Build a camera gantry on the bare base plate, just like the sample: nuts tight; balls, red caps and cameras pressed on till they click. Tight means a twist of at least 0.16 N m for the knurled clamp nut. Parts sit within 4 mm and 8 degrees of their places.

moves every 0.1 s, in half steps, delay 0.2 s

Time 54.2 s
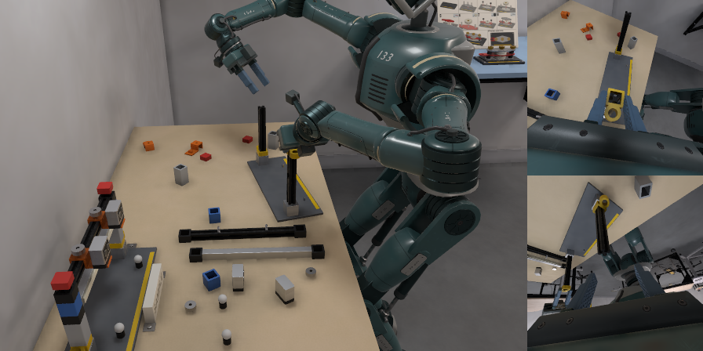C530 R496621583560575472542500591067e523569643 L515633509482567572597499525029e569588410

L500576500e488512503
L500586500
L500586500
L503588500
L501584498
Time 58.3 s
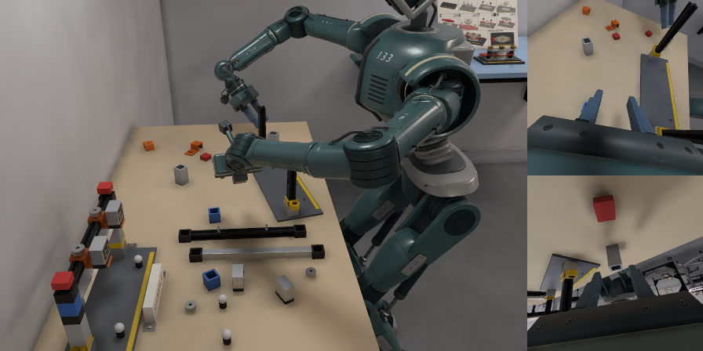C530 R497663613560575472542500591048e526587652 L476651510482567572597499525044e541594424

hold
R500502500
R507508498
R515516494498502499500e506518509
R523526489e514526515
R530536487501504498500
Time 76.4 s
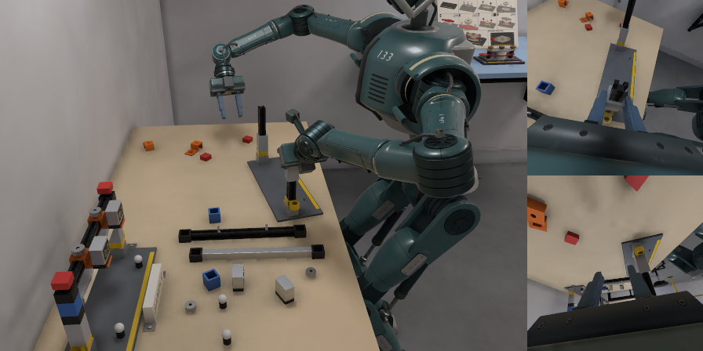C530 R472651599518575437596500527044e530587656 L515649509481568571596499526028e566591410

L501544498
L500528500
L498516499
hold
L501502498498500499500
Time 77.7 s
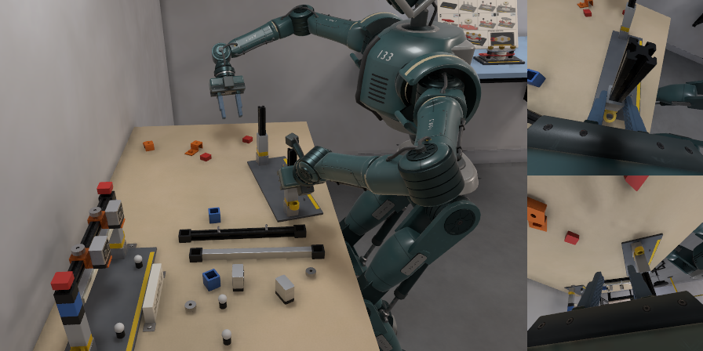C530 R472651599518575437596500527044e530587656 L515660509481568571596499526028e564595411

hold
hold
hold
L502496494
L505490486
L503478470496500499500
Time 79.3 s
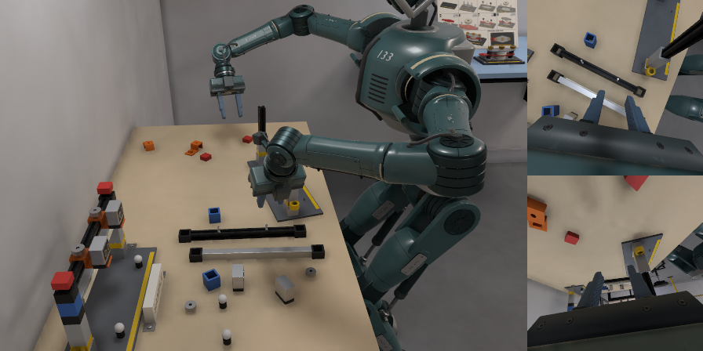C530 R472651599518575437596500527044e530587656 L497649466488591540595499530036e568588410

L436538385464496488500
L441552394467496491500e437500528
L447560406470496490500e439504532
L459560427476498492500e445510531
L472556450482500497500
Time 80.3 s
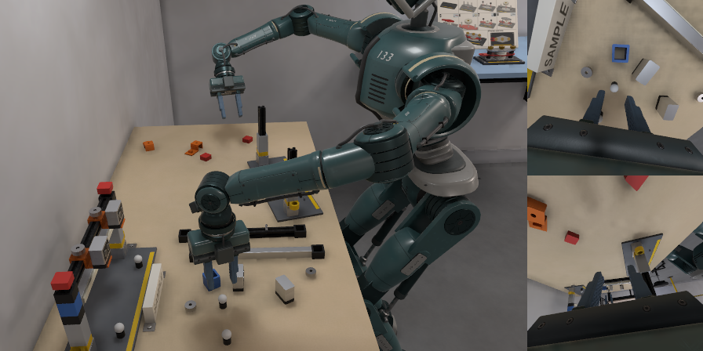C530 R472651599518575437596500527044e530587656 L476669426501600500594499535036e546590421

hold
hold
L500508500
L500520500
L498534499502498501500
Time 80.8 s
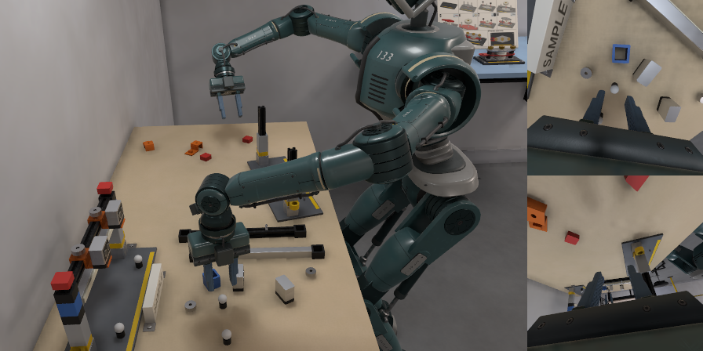C530 R472651599518575437596500527044e530587656 L476670426501600499594499535036e546590420

L498542499
L500542500
L500534500
L500524500
L500516500
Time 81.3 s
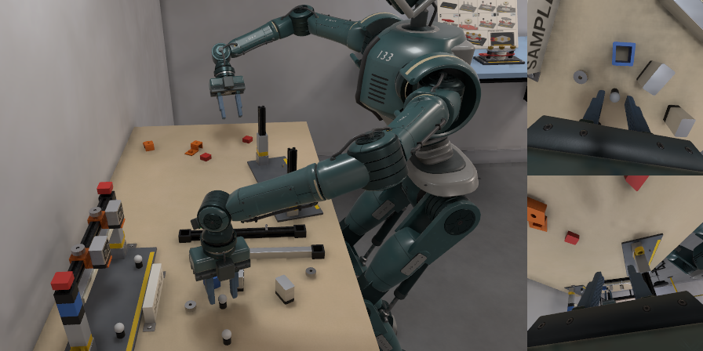C530 R472651599518575437596500527044e530587656 L476680426500600500593500536036e544595422

hold
hold
L500500500500500500463
hold
hold
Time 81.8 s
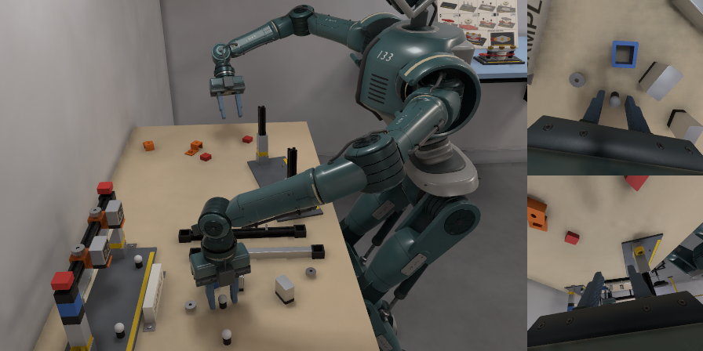C530 R472651599518575437596500527044e530587656 L476682426500600500594500535030e544596422

hold
hold
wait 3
L500490500
L499480502
L496464515503498500500
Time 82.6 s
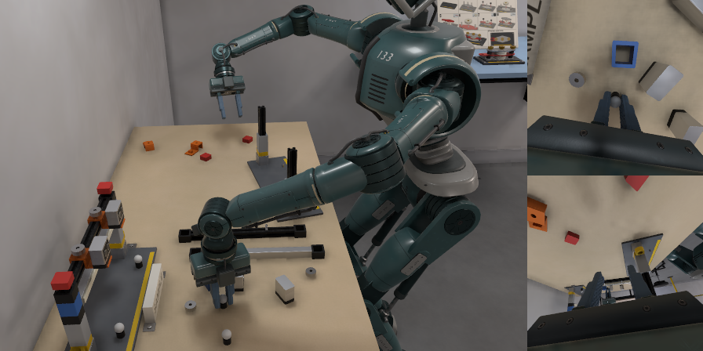C530 R472651599518575437596500527044e530587656 L476681426501600500594499535017e544596422

L493450532506496502500
L486438559509492504500
L479432582514488505500
L475430601515488506500e487468510
L478434611514492505500
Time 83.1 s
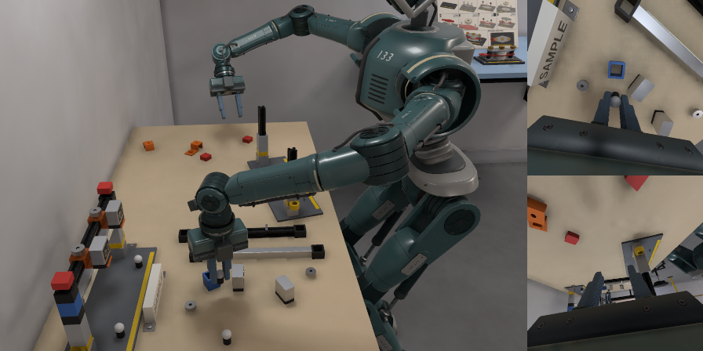C530 R472651599518575437596500527044e530587656 L473667438497600506591500541017e545590421

L490438614510506503500
L504446615506520502500
L520456617500528500500
L536466616492526497500
L547472614489510494500e469468535
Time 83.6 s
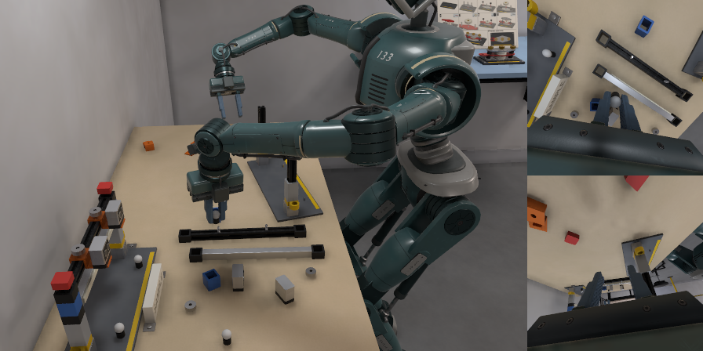C530 R472651599518575437596500527044e530587656 L471652465495599514594500535017e540585425

L556480613486490495500e466464542
L560484611485476494500e462466551
L562486611486468492500e456470562
L564486609486464492500e454468575
L565486610486464492500e455470588
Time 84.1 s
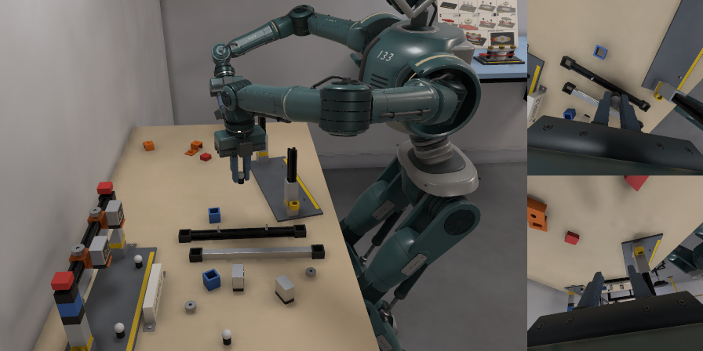C530 R472651599518575437596500527044e530587656 L487646499500600500591499542017e529575439

L565486610486464489500e457474598
L565488608488468489500
L566502589492478491500
L565522563496494495500
L565548526503516502500
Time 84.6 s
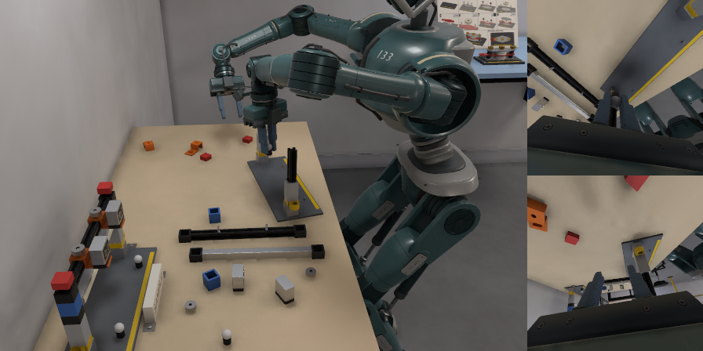C530 R472651599518575437596500527044e530587656 L504643527510599489575500566017e519569464

L566570492510536507500
L563586469514548508500
L557590463515550506500
L547580470514540505500
L533566479510528503500e503532480
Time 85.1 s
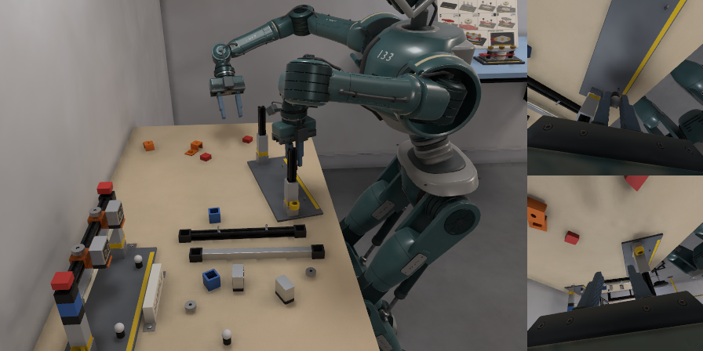C530 R472651599518575437596500527044e530587656 L520660526503600494590500543017e518574462

L516546489504516501500
L505526496
L501510498
hold
hold
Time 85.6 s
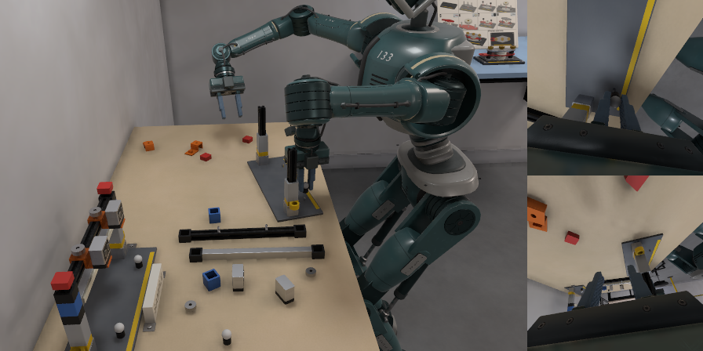C530 R472651599518575437596500527044e530587656 L526673522501600500597499526017e518582457

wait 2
L500502500
L497506500
L497510500
L500512500
L500510500
L498510499502500501500
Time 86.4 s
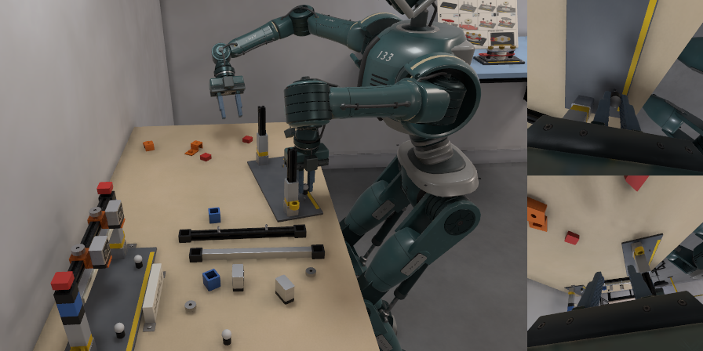C530 R472651599518575437596500527044e530587656 L525674522501600499597499526017e518584457

L498510499
L500510500
L500508500
L500508500
L500508500
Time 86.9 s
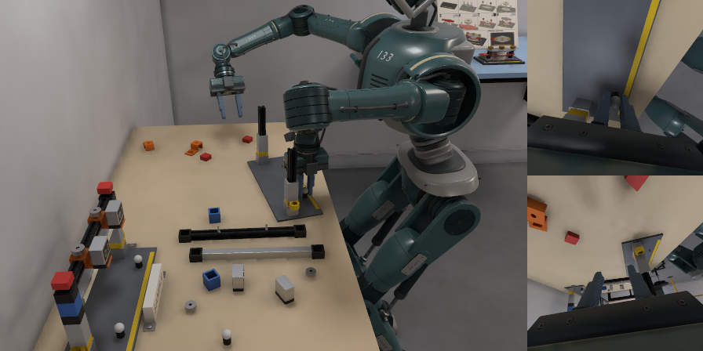C530 R472651599518575437596500527044e530587656 L525677522501600500597499526017e517585457

L500510500
hold
L500504500
hold
L500500500
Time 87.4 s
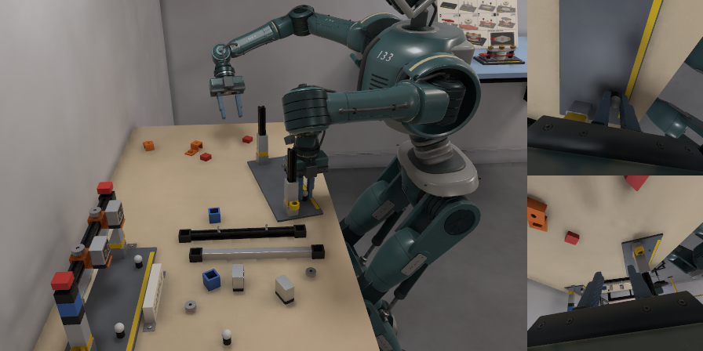C530 R472651599518575437596500527044e530587656 L525679522501600500597499526017e517587458

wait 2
L501502498498500499500
L501506498
L501510498
L501514498
L501518498
L500500500500500500500
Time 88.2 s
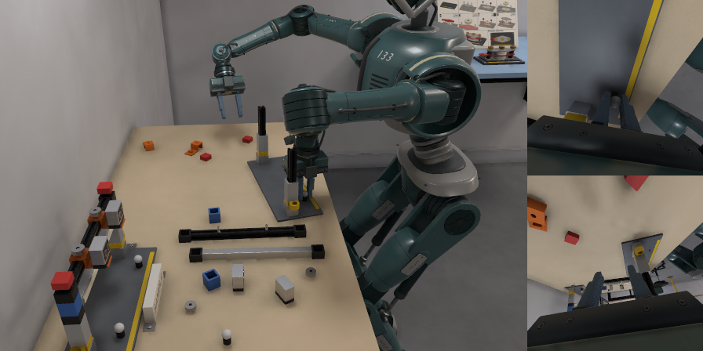C530 R472651599518575437596500527044e530587656 L525679522501600500597499526017e517587458

hold
hold
hold
hold
hold
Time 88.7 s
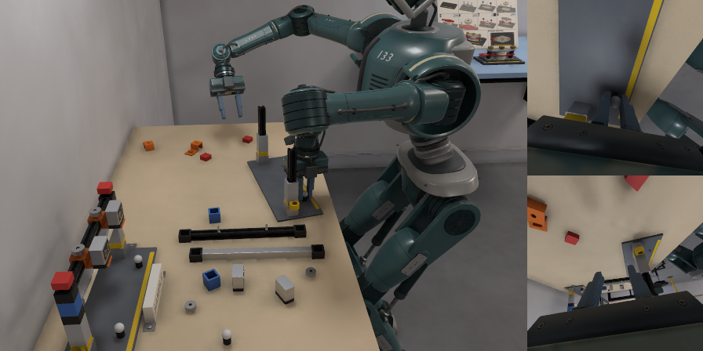C530 R472651599518575437596500527044e530587656 L525679522500600500597500526017e517587458

L501500498500500500516
hold
hold
hold
hold
L500492500
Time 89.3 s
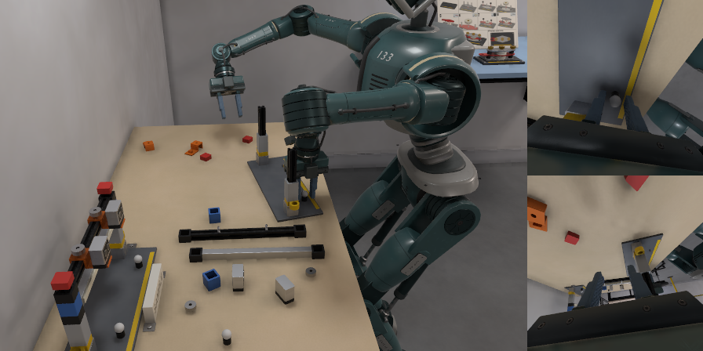C530 R472651599518575437596500527044e530587656 L525679522500600500597500526033e517587458

L500482500
L500464500
L500448500
L498432503498496499500
L496420505498492499504
L488408513500480500500e514444495
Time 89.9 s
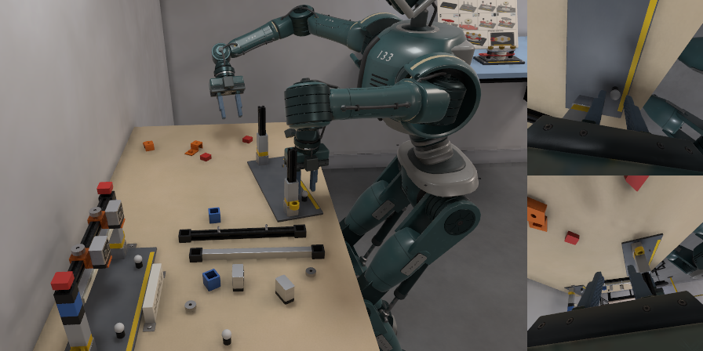C530 R472651599518575437596500527044e530587656 L525670522500600500596500526033e519580456

L479400522500464500500e514440505
L470398527503452500500e515444506
L461400526508444503500
L452412502516450512500
L447430471527462525500
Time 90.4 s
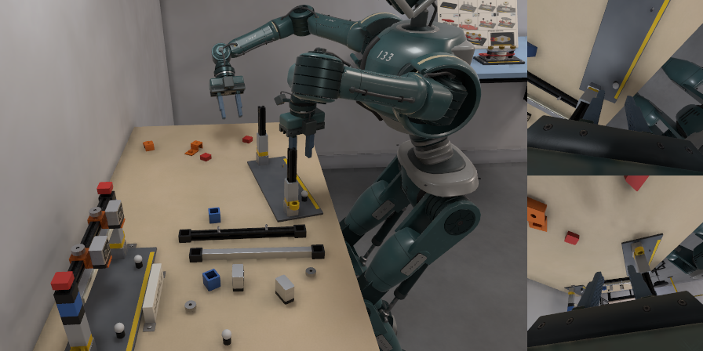C530 R472651599518575436596500527044e530587656 L520644527500600501584500554037e523565455

L442454434535478533500
L438472409539490539500
L444492394531500533500e614558366
L454508387519508519500e611558398
L462524383502512504500
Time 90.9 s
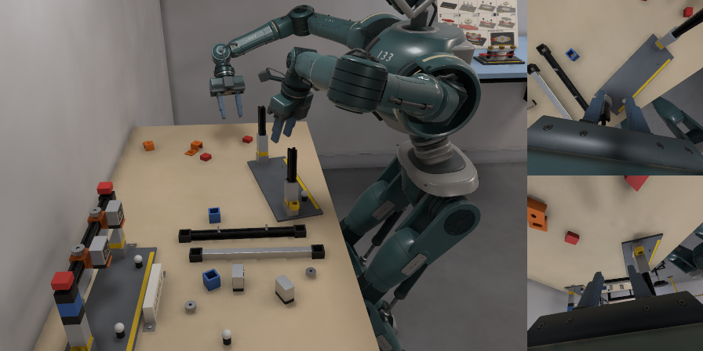C530 R472651599518575436596500527044e530587656 L505630513472592526568499573037e545570425

L469538377489514492500
L472544377482516484500
L474546377480518483500
L474544377482510484500
L474542374482496487500e512510494
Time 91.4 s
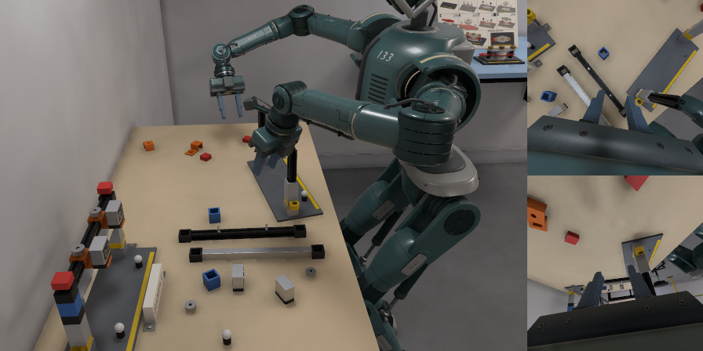C530 R472651599518575436596500527044e530587656 L496639481479594527577499564037e561581413

L472540373484482488500e507502498
L471538374486468489500
L471538374488458489500
L472536373488454489500
L472536373491454488500
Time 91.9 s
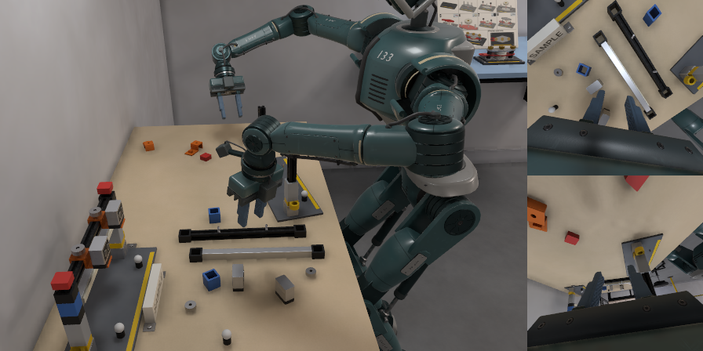C530 R472651599518575437596500527044e530587656 L489650447489599512567499574037e563584412

L473536375491454488500
L475538382491456488500e460504517
L477538393494458488500
L480538416496466492500
L486542442496478495500
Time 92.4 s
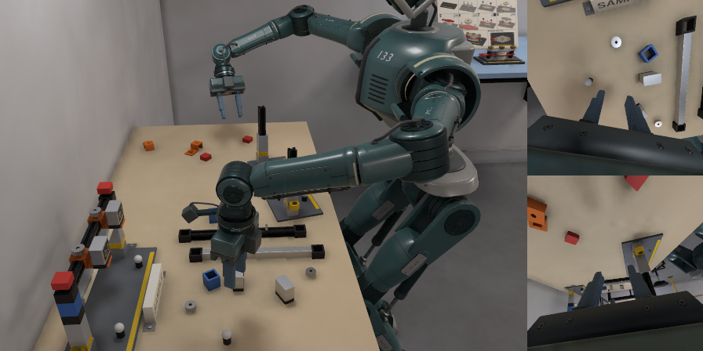C530 R472651599518575437596500527044e530587656 L482660414498600502531499595037e554586416

L490534470497488498500
L494524488
L497514498
hold
hold
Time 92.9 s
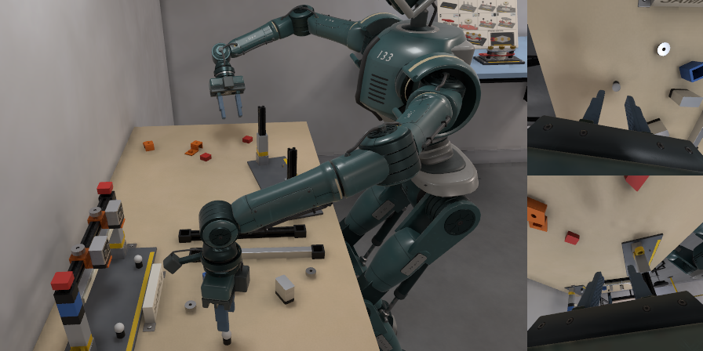C530 R472651599518575437596500527044e530587656 L480669402502600500516500599037e548591419

hold
hold
L499508502
L499520504
L499534504
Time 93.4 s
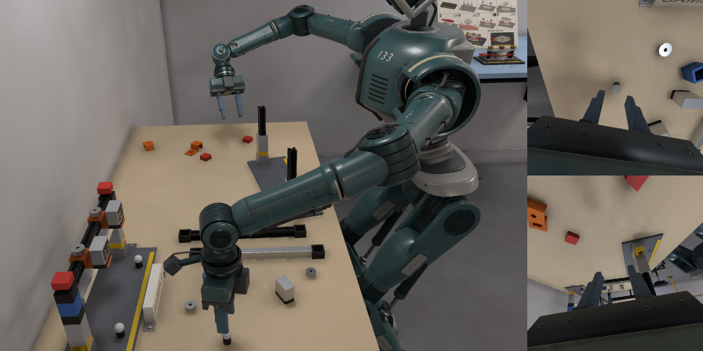C530 R472651599518575437596500527044e530587656 L479670402501600500517500599037e548591419

L498542503
L498540503
L499534502
L500524500
L500516500
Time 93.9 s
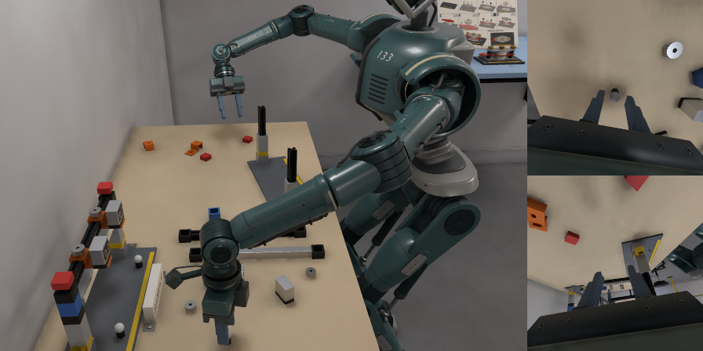C530 R472651599518575437596500527044e530587656 L479679403501600500517500599037e545596421

hold
hold
L500500500499500502463
hold
hold
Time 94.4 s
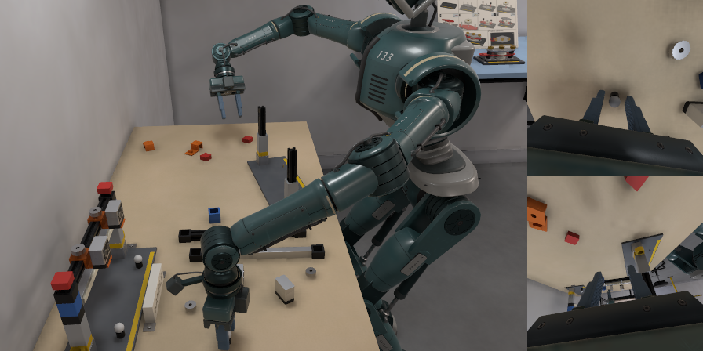C530 R472651599518575437596500527044e530587656 L479681403501600500517500599037e545597421

hold
hold
hold
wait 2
L500490500
L500474500
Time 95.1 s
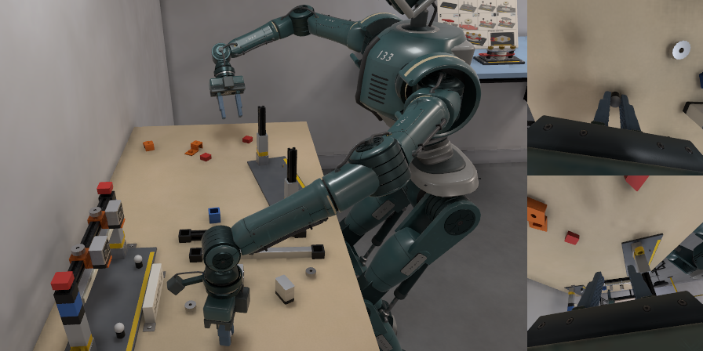C530 R472651599518575437596500527044e530587656 L479681403501600499517500599016e545597421

L500442500
L500414500
L500386500
L501370498501500498500e516448492
L500358500e514444498
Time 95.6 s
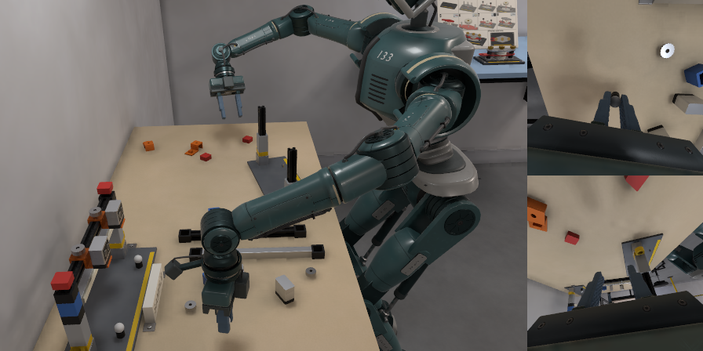C530 R472651599518575437596500527044e530587656 L479667403500600499517501599016e550589418

L500356500e508448503
L500354500e503448510
L500358503
L504372518501498498500
L507396540500496500500
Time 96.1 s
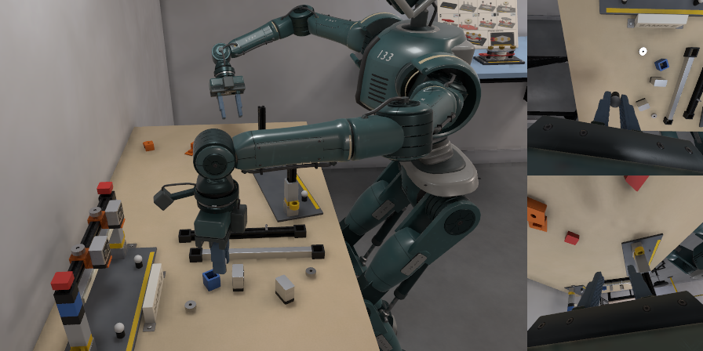C530 R472651599518575437596500527044e530587656 L479628403500600500517500599016e552574419

L514432575500494500500
L520462607501492498500
L525486628501490498500e519484494
L526498639501490498500
L529502646501490498500
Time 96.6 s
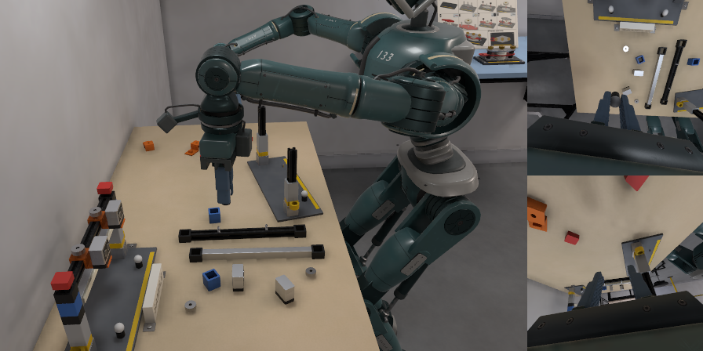C530 R472651599518575437596500527044e530587656 L482608422500600500511500599016e556567419

L528502647503490500500
L528502647503490500500e479476522
L528502647503488500500e471468533
L528500647503488500500e462466541
L528500647503490500500e455466551
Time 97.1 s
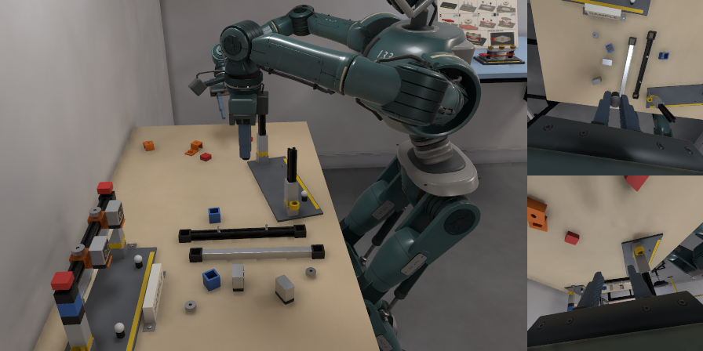C530 R472651599518575437596500527044e530587656 L490607460501600499502501600016e552562423

L528502647501490498500e449464562
L528502647501490498500e446464572
L527502649503488500500e449464582
L528502647503488500500e452466592
L528502647503490500500e455468601
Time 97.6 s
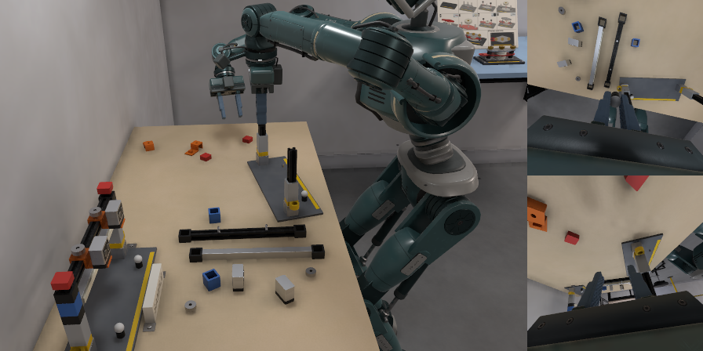C530 R472651599518575437596500527044e530587656 L497607495501600498493502600016e542554436

L528500647503490500500
L528500647503490500500
L528502647503490500500
L528502647503488500500
L527506642503488500500
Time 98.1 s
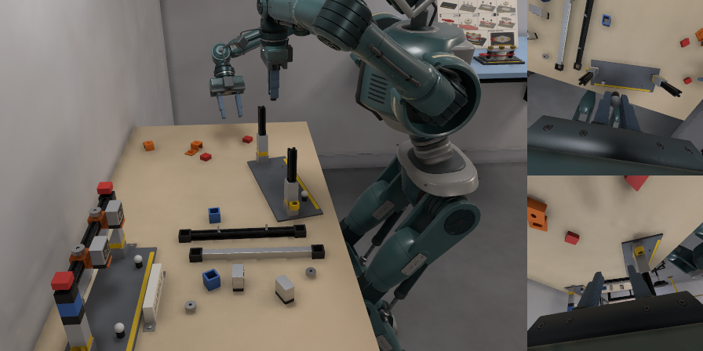C530 R472651599518575437596500527044e530587656 L505607537501600499482501598016e529545472

L523526624502492501500
L516554596502494501500
L509592559
L504622528503498500500
L502640511
